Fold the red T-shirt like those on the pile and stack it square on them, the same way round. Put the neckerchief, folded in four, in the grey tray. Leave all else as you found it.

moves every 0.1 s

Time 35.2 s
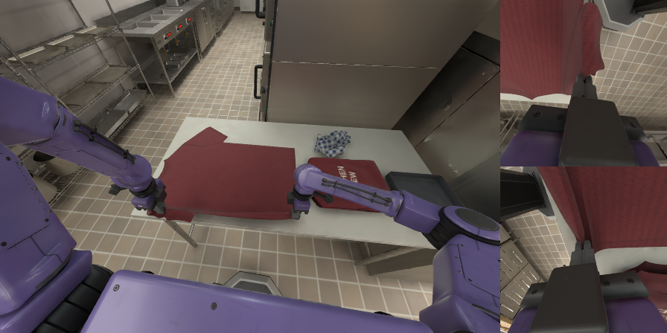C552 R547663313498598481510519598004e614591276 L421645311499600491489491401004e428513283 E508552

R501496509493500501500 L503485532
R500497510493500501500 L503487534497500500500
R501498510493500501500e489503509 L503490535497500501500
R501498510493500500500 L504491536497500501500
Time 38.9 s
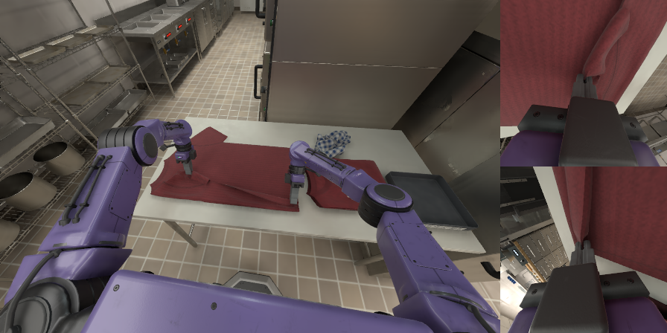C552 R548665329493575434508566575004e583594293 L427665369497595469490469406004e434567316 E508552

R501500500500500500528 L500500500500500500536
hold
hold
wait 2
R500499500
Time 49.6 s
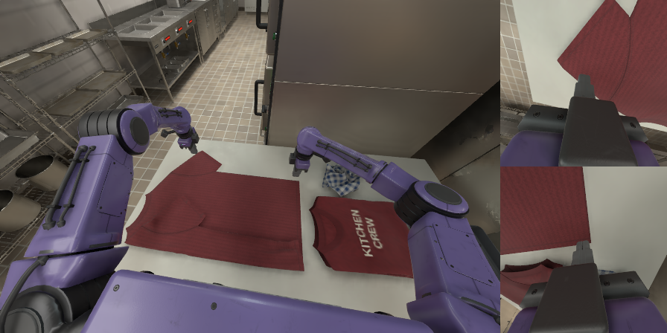C552 R553653356500600500511500599000e599585284 L432653391501599510489510401000e435555310 E508552

B546500503
B535500503
B524500502
B512500501
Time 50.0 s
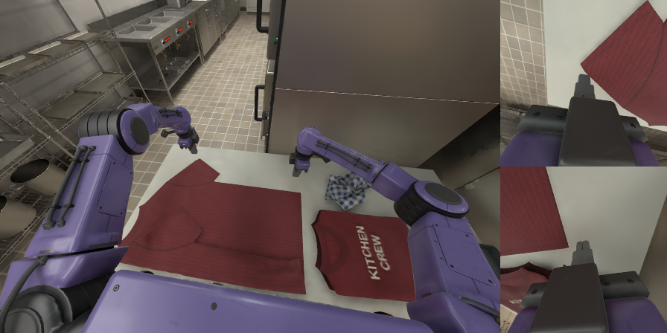C552 R553653356500600499511501599000e599585286 L432653391501599510489510401000e435555312 E508552

hold
hold
hold
hold
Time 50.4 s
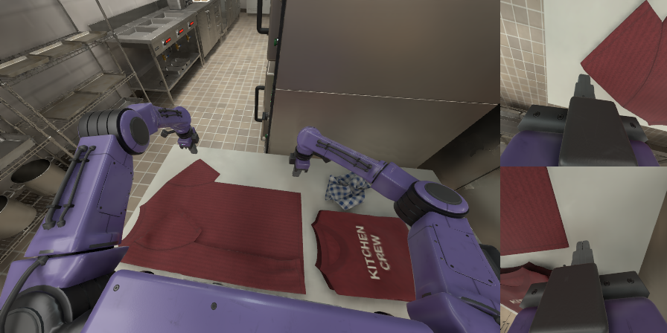C552 R553652357500600500511500599000e600585289 L432652392501599511489511401000e435555315 E508552

hold
hold
hold
hold
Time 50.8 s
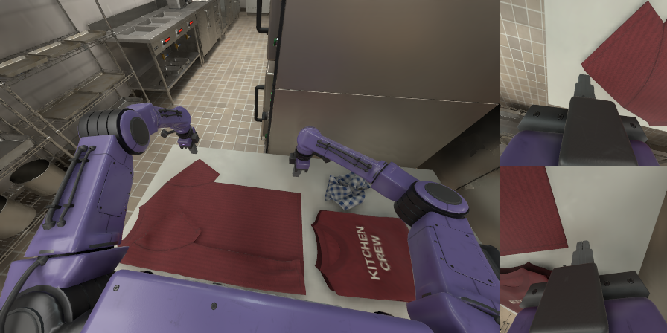C552 R553653357500600500511500599000e600585288 L432653392501599510489510401000e435555314 E508552

hold
hold
hold
E499504
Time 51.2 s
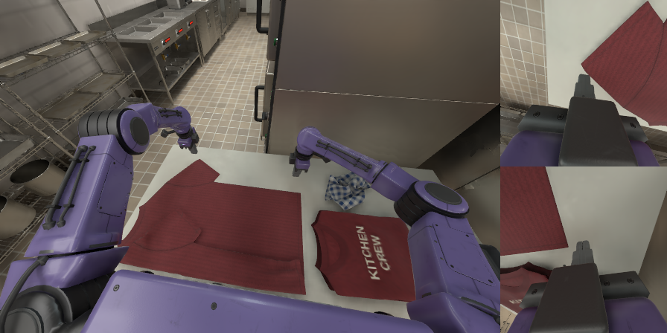C552 R553653357500600500511500599000e599585288 L432653392501599510489510401000e435555314 E508552

E494520
E489537
E487544
E490534
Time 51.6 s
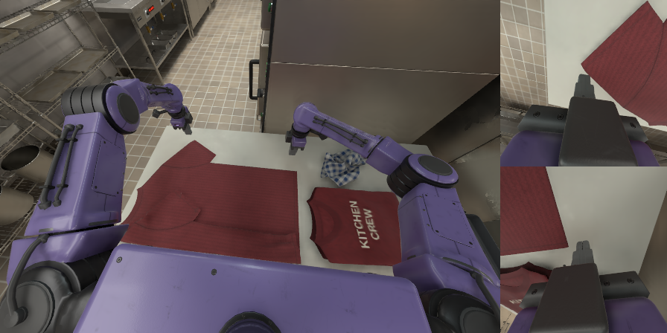C560 R548650361500600500507500600000e597583294 L426650391501599510493510401000e432552314 E506560

hold
hold
hold
hold
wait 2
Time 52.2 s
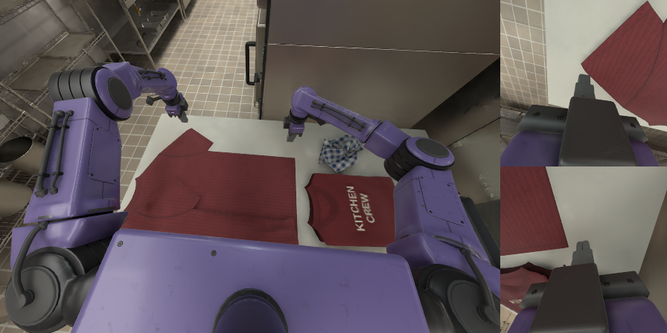C562 R546649362500600500506500600000e596582296 L424649391500599510494510401000e431552314 E505562

R501500493500500500536 L500500498499500500536
R501501485 L501501496
R502503475500501500500 L502503493497501500500
R502506469 L502506492497501500500
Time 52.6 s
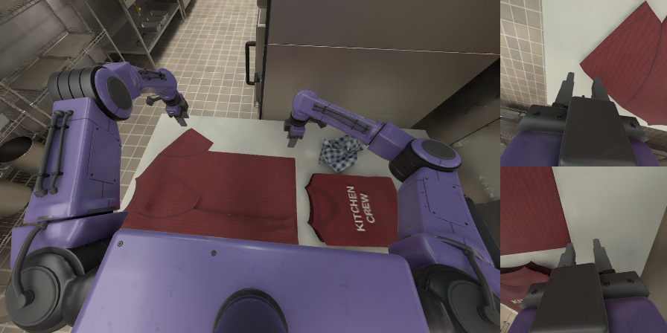C562 R547650358500600500506500600036e600581294 L424650390500600509494509401036e431552313 E505562

R502509468500501500500e521502486 L502509492496501500500
R502512471500501500500e517506487 L502512492496501500500
R502514476 L502514494496501500500
R502515480 L501515494496501500500
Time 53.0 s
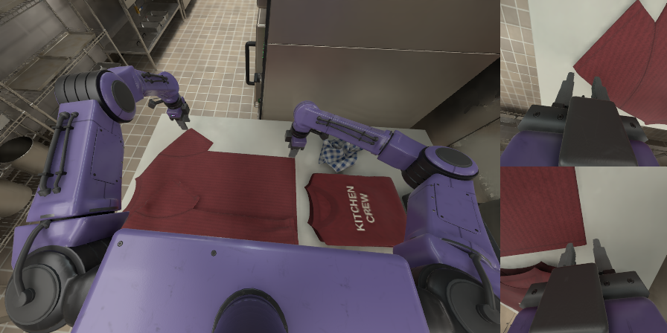C562 R547654348500600501507499600036e606583290 L425654387501600504493504400036e431554314 E505562

R502517485500501500500 L501517496496501500500
R502518489 L500518497497501500500
R502520493 L500520498
R501521495 L500521498
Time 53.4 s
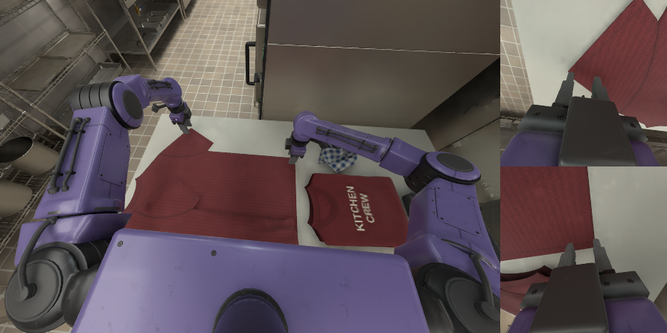C562 R548660344500600501508499600036e608585288 L425660386500600500492500400036e431560315 E505562

R501519497e499510498 L500519499
R501515498e498510499 L500515499
R500509499 L500509500
hold
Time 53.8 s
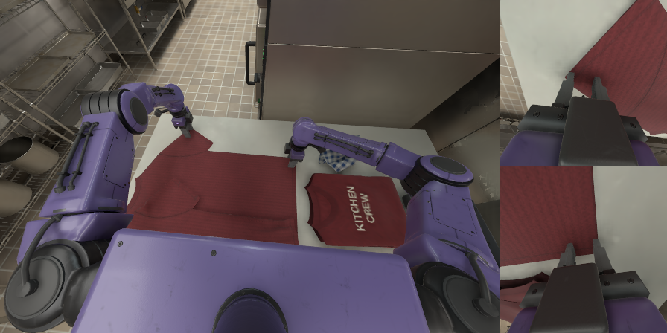C562 R548665343500600500508500600036e607588287 L425665386500600500492500400036e431565316 E505562

hold
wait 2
R501501500 L500501499
L500503499
R501502500 L500504500
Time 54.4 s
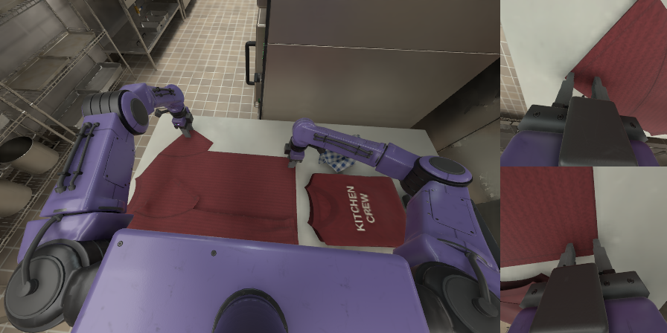C562 R548666343500600501508499600036e607588287 L425666386500600500492500400036e431565316 E505562

L500505500
R500502500 L500505500
hold
R499502501 L500504500
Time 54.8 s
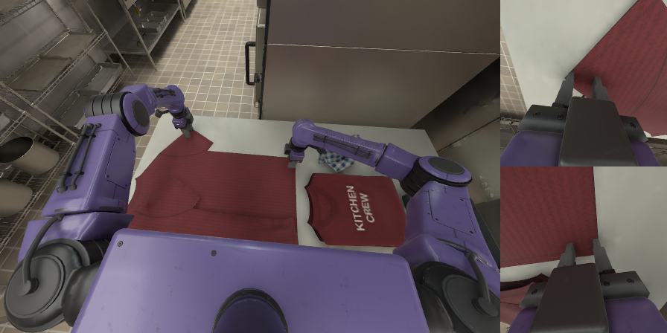C562 R548666343500600501508499600036e607588288 L425666386500600501492501400036e431566316 E505562

R499502501
hold
R500502500 L500503500
hold
R500503500
L500504500
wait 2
R500502500499500500497 L500503500499500500497
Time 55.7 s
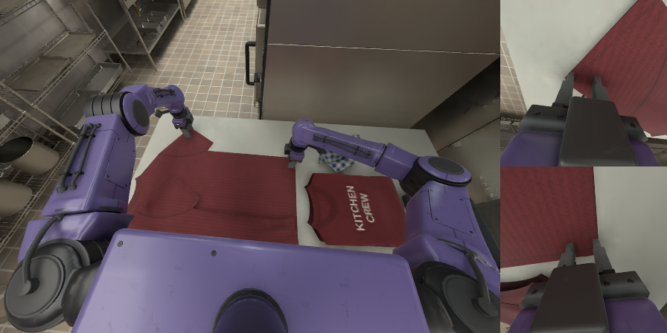C562 R548667343500600501508499600036e607588288 L425666386500600501492501400036e431566316 E505562

L500503499
R500503500500500500497 L500504499500500500497
R500503499 L500504498
R500502499500500500497 L500504498500500500497
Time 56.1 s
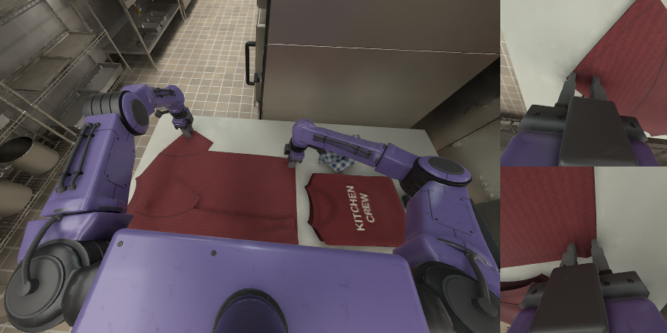C562 R548667343500600500508500600028e607588288 L425666386500600501492501400028e431565316 E505562

R500502498 L500504498
R500503499500500500497 L499503499499500500497
R500503498 L499504498
R500503499500500500497 L499504498500500500497
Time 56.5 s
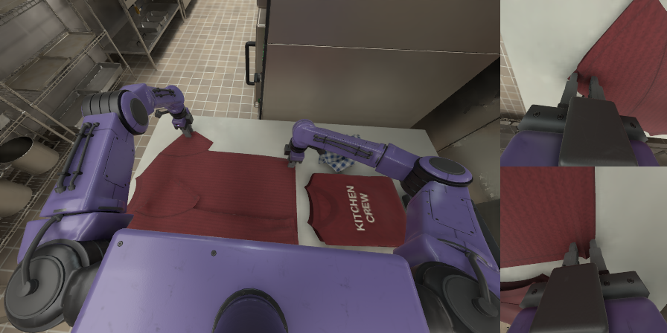C562 R548667342500600500508500600022e607588288 L425666385500600500492500400023e431565316 E505562

R500502498 L500504497
R500503499500500500497 L500504498500500501497
R500503498 L500504498
R500503498500500500497 L500504498499500500497
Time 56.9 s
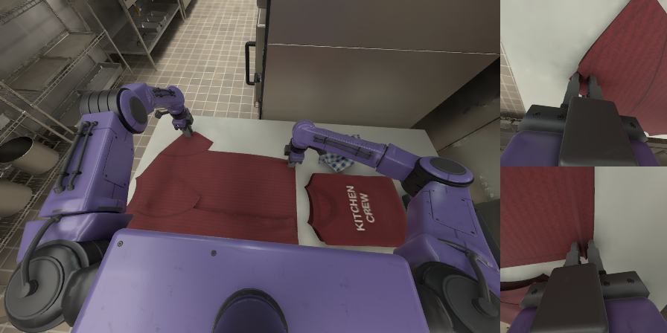C562 R548667341500600500508500600015e608588287 L425666385500600501492501400017e432564316 E505562

hold
R500503498500501500497 L499504498499500500497
L499503498
R500503498500500500497 L499504498500500500497
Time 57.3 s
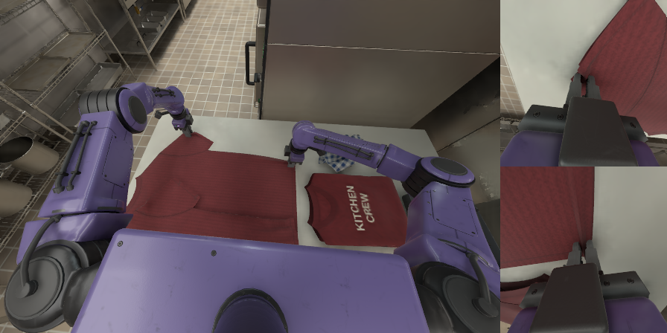C562 R548666341500600501509499600012e608588287 L425666384500600500492500400014e431563316 E505562

L499504497
R500503498499500500497 L499504497500500500497
hold
R500503498 L500504498499500500497
